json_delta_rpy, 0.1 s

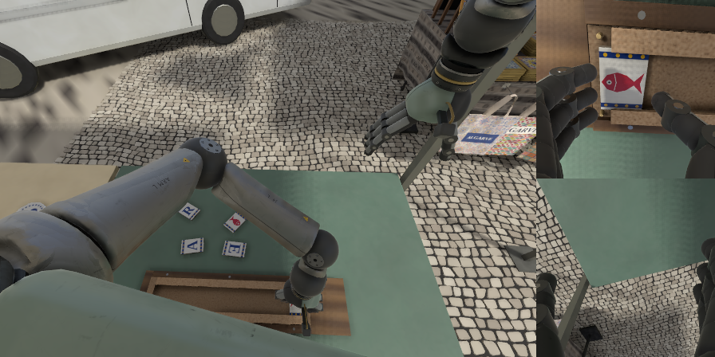R 532 -177 453, 0 0 -100, 0 100 0, 126, tips 0 -75 145, 23 74 147, 0 74 147, -23 74 147. L 278 -33 50, -1 -1 -100, -19 98 0, 50, tips 0 34 144, 23 -34 146, 0 -34 146, -23 -34 146. Base. Head 14 53. Camera 127 16 809, 58 15 -80, 24 -97 0

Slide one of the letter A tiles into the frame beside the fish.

{"left": {"position": {"x": 3.9, "y": 15.3, "z": 3.3}, "rotation": {"roll": 0.0, "pitch": 0.0, "yaw": -3.3}, "grip": 0.45}}
